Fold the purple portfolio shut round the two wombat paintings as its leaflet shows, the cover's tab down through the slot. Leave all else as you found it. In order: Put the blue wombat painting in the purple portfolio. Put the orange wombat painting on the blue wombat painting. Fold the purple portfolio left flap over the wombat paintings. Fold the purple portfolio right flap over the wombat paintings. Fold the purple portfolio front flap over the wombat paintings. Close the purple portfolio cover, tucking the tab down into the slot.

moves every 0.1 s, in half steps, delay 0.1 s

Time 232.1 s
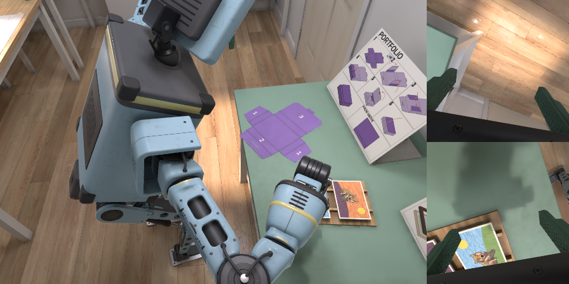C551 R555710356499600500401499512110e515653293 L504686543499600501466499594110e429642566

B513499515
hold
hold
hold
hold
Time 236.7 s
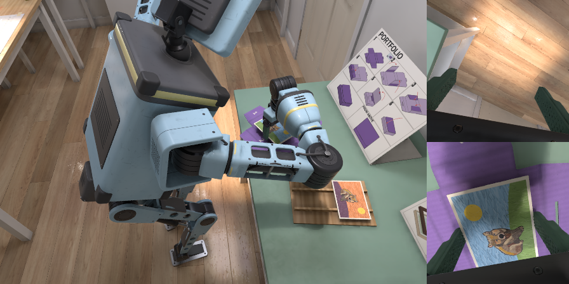C551 R546722441500600500417500444093e559669365 L503686547499600501463499593110e429642567

hold
hold
R507504506
R513510514
R513514514
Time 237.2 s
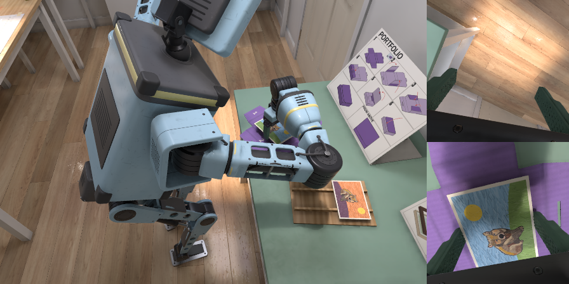C551 R548723443500600500417500444093e559670366 L503686547499600501463499593110e429642567

R510518509
R505520505
R501518502500500500510
R500510500500500500508
hold
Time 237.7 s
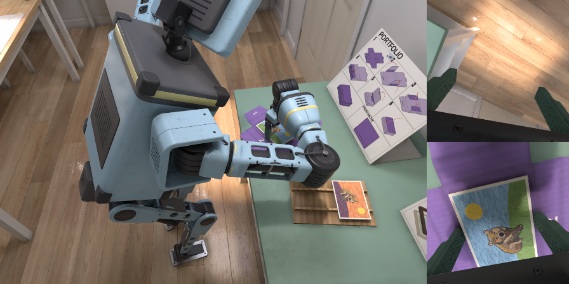C551 R549727444500600500417500444101e558672367 L503686547499600501463499593110e429642567

hold
hold
R500502500
hold
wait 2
R505482489500504500500 L505504481501498498486
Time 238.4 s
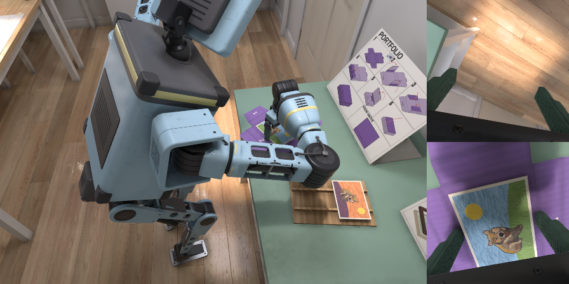C551 R549727444500600500417500444101e558672367 L503686547499600501463499593110e429642567

R512466476500508500503 L509508459503496497473
R527462451500512500500 L515512434503496497500
R539466430500516500500e499474425 L520516416503494495474
R546470413500518500500e493472409 L521518404503492495500
R549474408500520500503e487474410 L522520400504492493486
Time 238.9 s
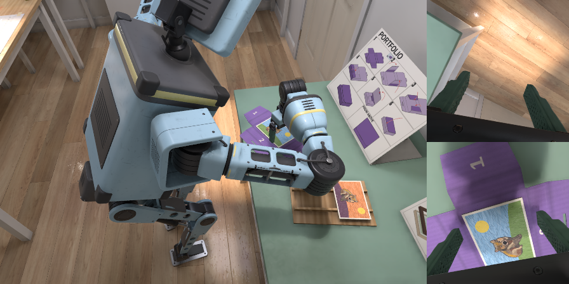C551 R556719432500600500412500453104e558666351 L507689531503600503459498591069e438641566

R550482406500520500500 L522520400504492493500
R550486406500520500500 L522520400504492493486e584486481
R548488405498520499500 L522520400502492492500e590486472
R550488404498520499503 L522518400504492493486e596486465
R552492404500518500500 L522520400503492495500e603490455
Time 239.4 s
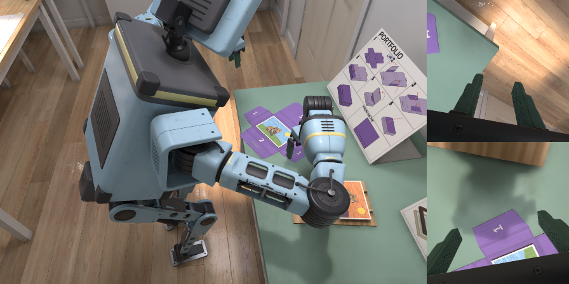C551 R569714406501600500405501470110e551661328 L512694504509599508452497588034e462637560

R550496404499518502500 L524522401503492495486e603494447
R550494404500520500500 L524522403504492493500e599496439
R550494404498520499500 L521522404504494493486e595498430
R550496404498520499500 L520520418502494494500e578502434
R550500406500520500500 L516520438501494496500e558506445
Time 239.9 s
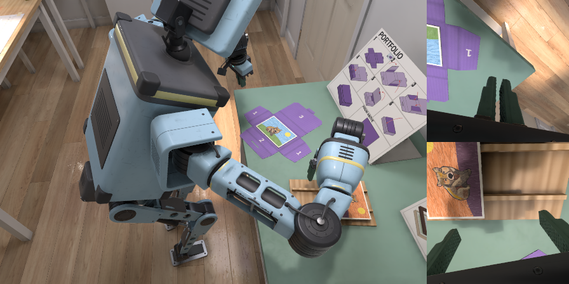C551 R582712380500600500401500488110e541658313 L518700478514598513446497584000e488636543

R547502409500518500500 L507514467e532508467
R545500415498518499500 L503504488e509498490
R536504427498516499500 Le500502500
R529504446499512498500
R516506469
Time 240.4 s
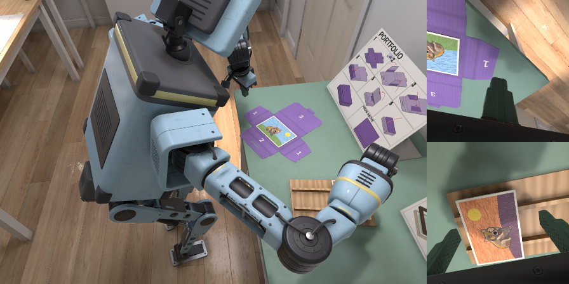C551 R594713358500600500400500504110e535657307 L520702471515598514444497583000e492637539

hold
R500500500500500500500
hold
R500502500 L500500500501500498500
R500516500
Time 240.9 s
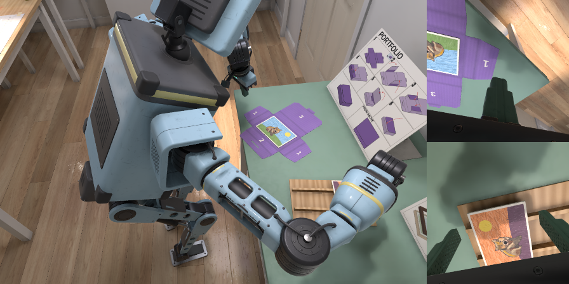C551 R595714355500600500400500506110e535657307 L520702471516598514444498583000e492637539

R499530502
R499534502
R500530500
R500526500
R500520500
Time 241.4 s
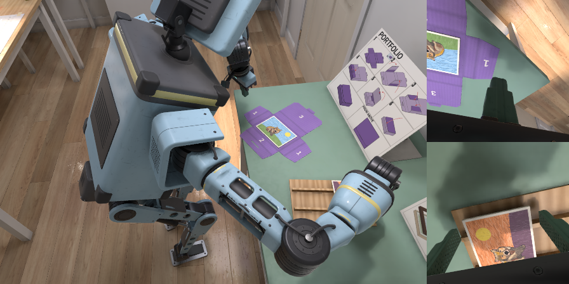C551 R595722355500600500400500506110e535659307 L520702471516598514444498583000e492637539

R500512500
hold
hold
R500500500500500500474
hold
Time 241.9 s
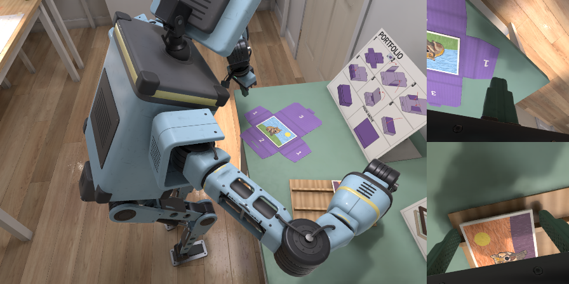C551 R595723355500600500400500506106e535659307 L520702471516598514444498583000e492637539

hold
hold
hold
hold
R498484506500498500500 L500516506
R494470515500494500500 L503536513
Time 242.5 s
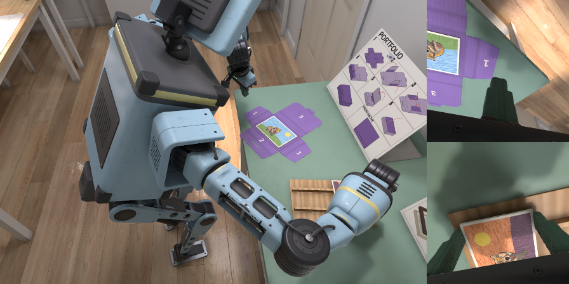C551 R595722356500600500400500505093e535659307 L520703472516598514444497583000e492638539

R482462537500488500500 L506558518500502500500
R470464558500484500500 L507570520e495538511
R464470575500482500500 L504566518500502500500e496534507
R457480584500480500500 L503552511e496530507
R456488590502480501500 L501528504e499516502
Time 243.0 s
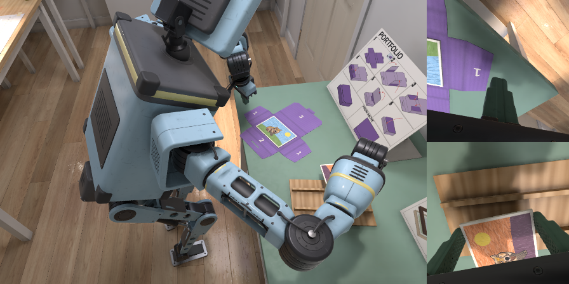C551 R587714372501600499400501490093e539658311 L521719476516598514445497584000e491647541

R455496592501480502500e531504537
R453500591499480502500
R453500591500480500500
R453504591502480501500
R455506592502480501500
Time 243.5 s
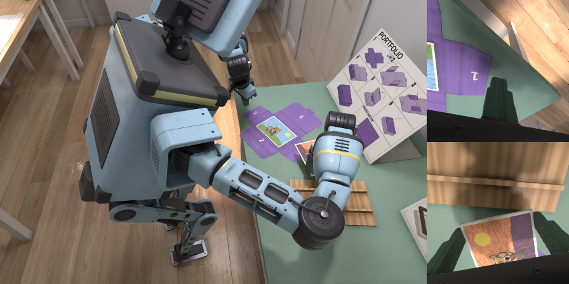C551 R575714396500600500404500472093e548661324 L521720476516598514445497584000e491648541

R453508591500480500500e534512567
R454510589500480500500e532508573
R456510590502478501500e529512578
R454512589502480501500e525514579
R455514583500482500500e520514580
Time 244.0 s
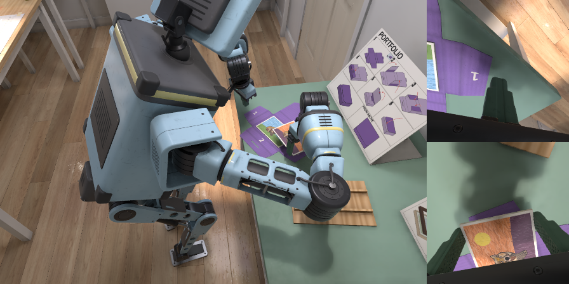C551 R561717423500600500412500453093e556664343 L521720476516598514445497584000e491648541

R461514577500482500500e515512574
R469516564502484501500
R475514547502488501500
R487508526
R496502507
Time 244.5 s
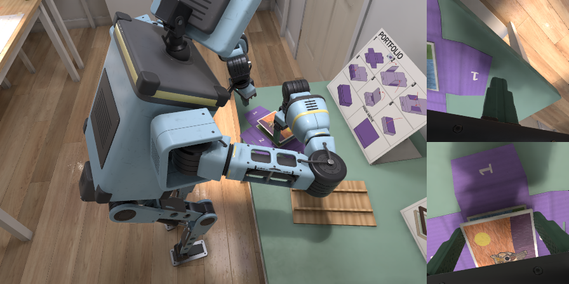C551 R555720435500600500417500444093e559667358 L521720476516598514445497584000e491648541

R500500500
hold
R500502500 L500504500
R500510500 L499516502
R500520500 L498526501
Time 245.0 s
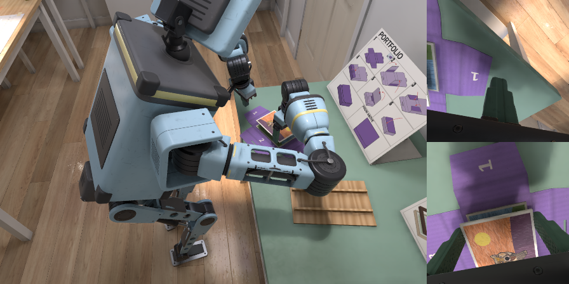C551 R555721435500600500417500444093e559668358 L521722476516598514445497584000e491649542

R500524500 L498530501500502500500
R500522500 L498528499
R500518500 L500526500
R500516500 L500522500
R500514500 L500514500
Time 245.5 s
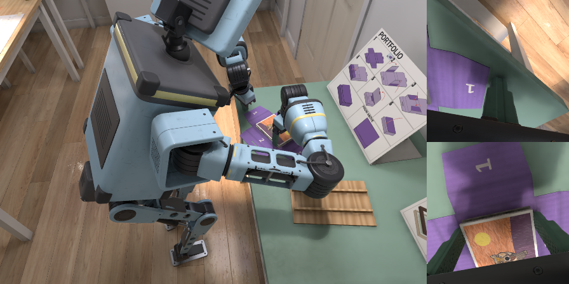C551 R555726435500600500417500444093e558671358 L521729477517598514446497584000e491653541

R500512500 L500508500
hold
hold
L502504492
L504502486
L507502483
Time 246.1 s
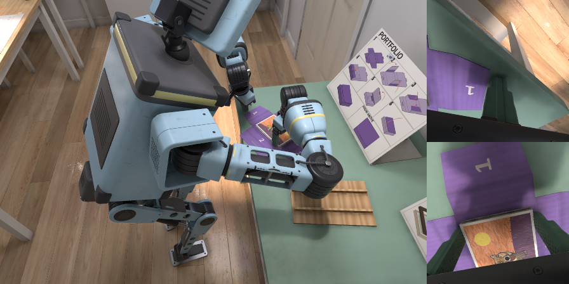C551 R555726435500600500417500444093e558671358 L521729475516598514446497584000e492654540

L507500487
L506496493
L506490493
L502492499
R498512499500500500500 L499498502
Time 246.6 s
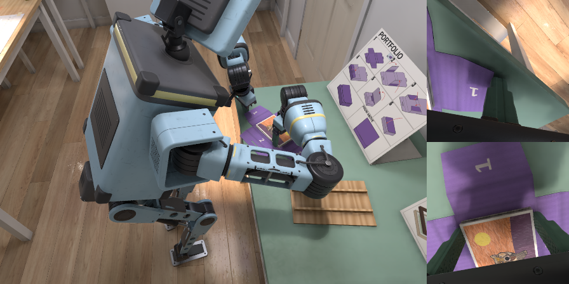C551 R555726435500600500417500444093e558671358 L521728475516598514446496584000e493653540

L499504502498500499500
L502508501
L502506499e503496497
L505500495
L505494495
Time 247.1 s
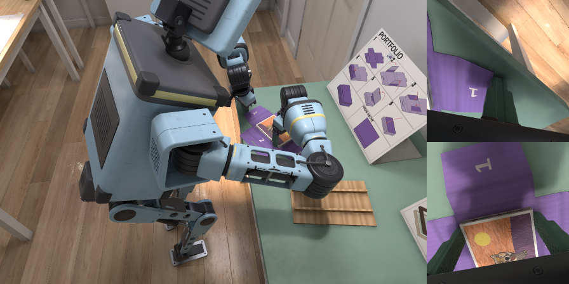C551 R555726435501600500417501444093e558671358 L521729475516598514446497584000e493653539

L506486493
L506480493
L506478491
L507476489
L510476486
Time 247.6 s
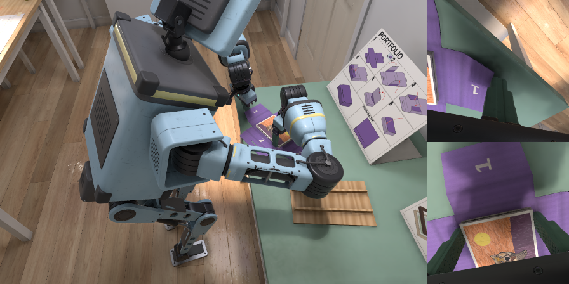C551 R555726435501600500417501444093e558671358 L522724474516598514446496584000e493650539

L510478484
L513480483
L513484483
L510490484
L507494489
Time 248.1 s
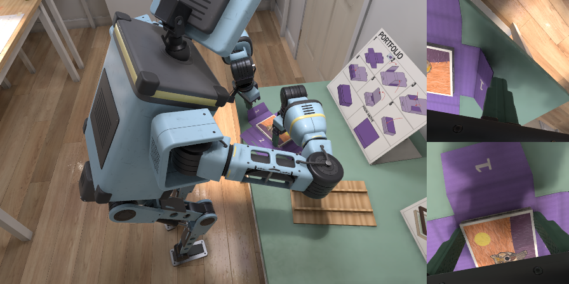C551 R555726435501600500417501444093e558671358 L524719470516598514446497584000e496648536

L503498495
hold
hold
L509508488493500494500
L519514476489500489500
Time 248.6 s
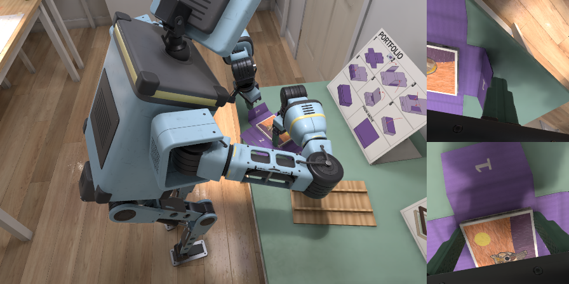C551 R555726435501600500417501444093e558671358 L525719468518598512446500584000e496649535

L519518476487500486500e499516502
L513520481485500486500e494516507
L506526491489500487500
L500530500492500490500
L497530503498500493500
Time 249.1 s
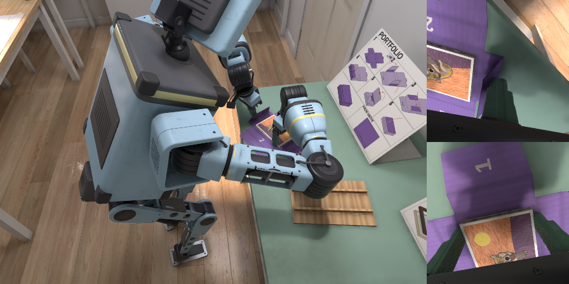C551 R555726435501600500417501444093e558671358 L528725464529596502447515583000e495654537

L498524506500498494500
L499508502501498496500
L500494500503498497500
L503484495503500497500
L506480493501500496500
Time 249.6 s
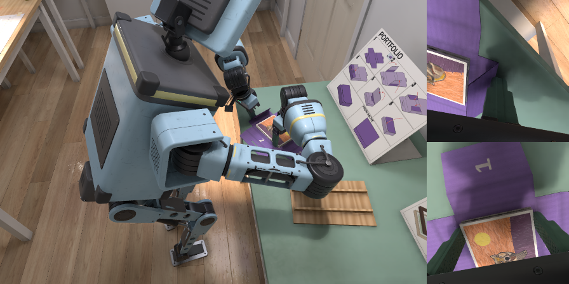C551 R555726435501600500417501444093e558671358 L528726465533594504446516583000e494655537

L509480488503500497500
L513480483505500495500
L516484477505500495500
L516488477503498495500e520490470
L516492479502498494500e517492474
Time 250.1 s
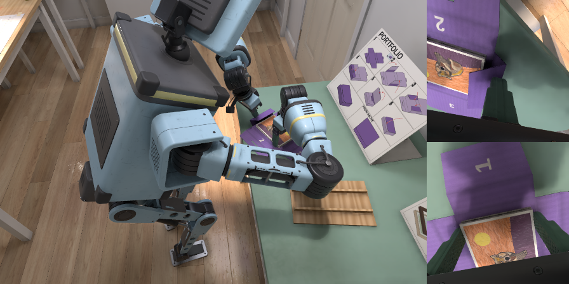C551 R555726435501600500417501444093e558670358 L530721460537593507447515583000e499653531

L513494481502500494500e514496477
L516498479e514502477
L519498476500500500500e515502475
L517498474e515502473
L518494472e515500473
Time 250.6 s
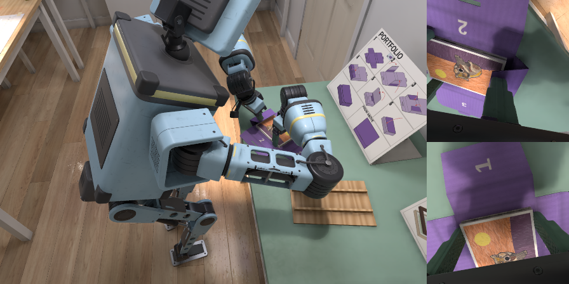C551 R555726435501600500417501444093e558670358 L535720454539592508447515583000e503653525

L518494472e515498473
L519498476498500499500e512498478
L512510487493500496500
L503522497487500493500
L499528504488500491500
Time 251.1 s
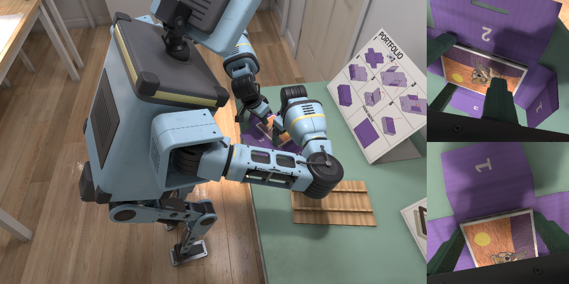C551 R555726435501600500417501444093e558671358 L538722449542591504447521582000e504655522

L499526502491500494500
L500516500
L500508500498500499500
hold
hold
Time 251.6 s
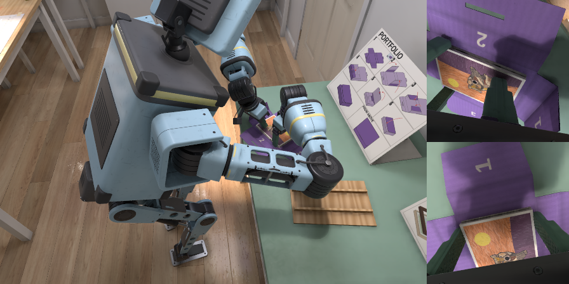C551 R555726435501600500417501444093e558671358 L538725449545589500448526581000e503658525

L496476507505500503500
L492450514511500507500e502458501
L485440525508500508500e494448513
L476450537505502512500
L468470551501502511500
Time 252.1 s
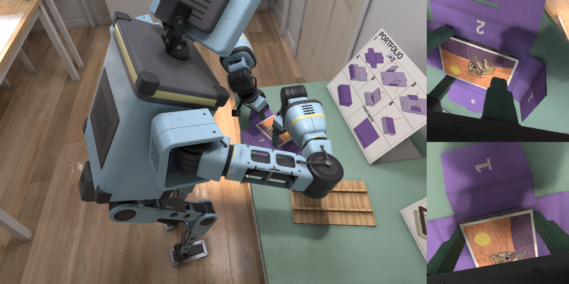C551 R555726435501600500417501444093e558671358 L533713456538592505447518583000e501649528

L464486559498502508500
L464500557496502507500
L469510548495500505500e455504554
L482534528493500502500e467520537
L496556509492500500500e483536518
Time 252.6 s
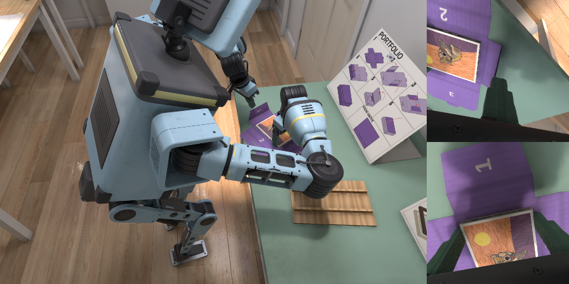C551 R555726435501600500417501444093e558671358 L526715467535594500447519583000e490650542

L503566497e498544501
L506560491e506540491
L509540490e509526488
L507516487e512510487
L507496489502500499500
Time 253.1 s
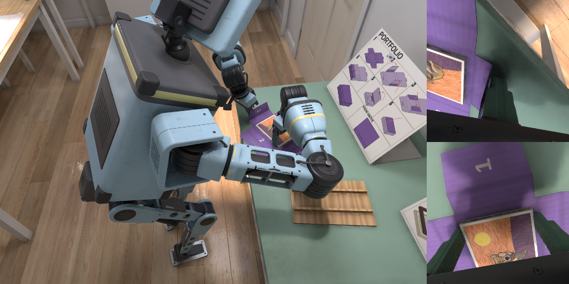C551 R555726435501600500417501444093e558671358 L527728465535594498447521582000e491658540

L507486489505498497500
L510480486507498496500
L513480483509500498500
L516484479509500498500
L516488479507500496500
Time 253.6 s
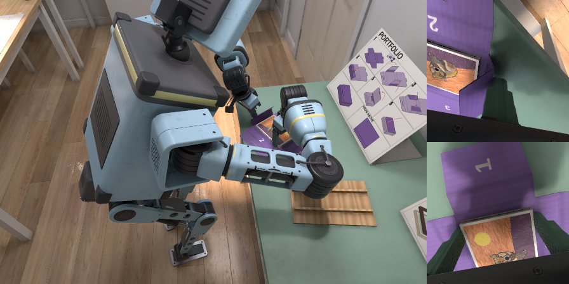C551 R555726435501600500417501444093e558671358 L530723461537593505447516583000e497656534

L512492485505500495500
L507492489503498497500
L506492493
L506492493
L510492484
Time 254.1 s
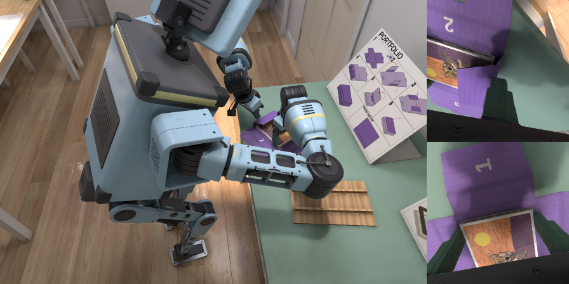C551 R555726435501600500417501444093e558671358 L532721458539592508446516583000e500655530

L514496477
L510500484e510492484
Le503492495
L502500501
hold
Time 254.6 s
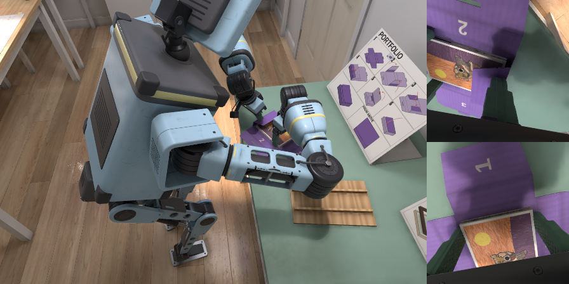C551 R555726435501600500417501444093e558671358 L534720455539592508446516583000e502654526

hold
hold
hold
L509498488
L517494475
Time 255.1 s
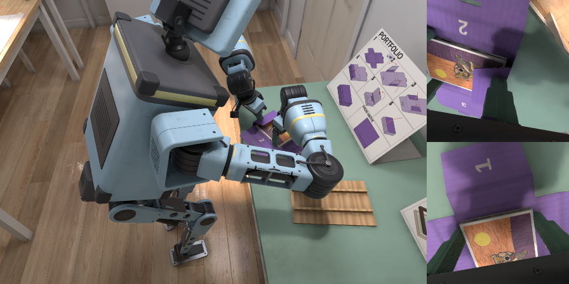C551 R555726435501600500417501444093e558671358 L534720454539592508446516583000e502654526

L520494470
L517498474
L510512484493500496500
L503524497488500491500
L501528502488500491500
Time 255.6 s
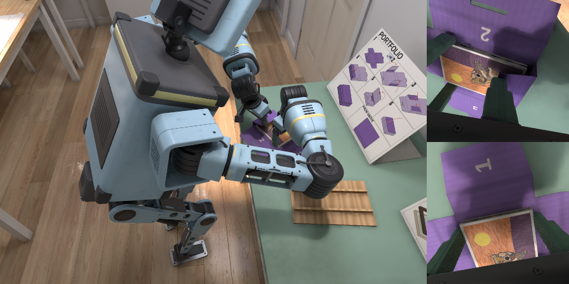C551 R555726435501600500417501444093e558671358 L538722449542591504447521582000e504657523

L501526502491500494500
L499516502
L499510502498500499500
hold
hold
